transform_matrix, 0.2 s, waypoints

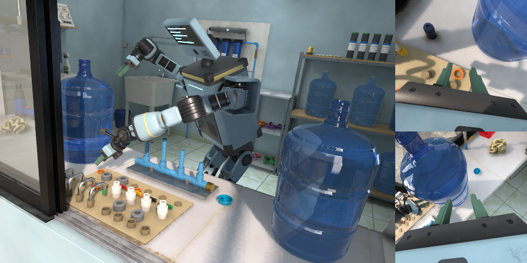R 507 -240 423, 67 0 -74, -1 -100 0, 44. L 655 98 69, 46 -49 -74, -72 -70 1, 41. Base. Camera 838 1327 608, -46 -84 -29, -89 45 10
right matrix: 0.739 -0.009 0.674 0.507 -0.008 -1.000 -0.005 -0.240 0.674 -0.002 -0.739 0.423; gripper: 0.044
left matrix: 0.524 -0.715 0.463 0.655 -0.524 -0.699 -0.486 0.098 0.671 0.012 -0.741 0.069; gripper: 0.041
base: 0.000 0.000 0.000

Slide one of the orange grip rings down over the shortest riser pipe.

left matrix: 0.523 -0.714 0.464 0.656 -0.523 -0.700 -0.486 0.097 0.672 0.012 -0.740 0.055
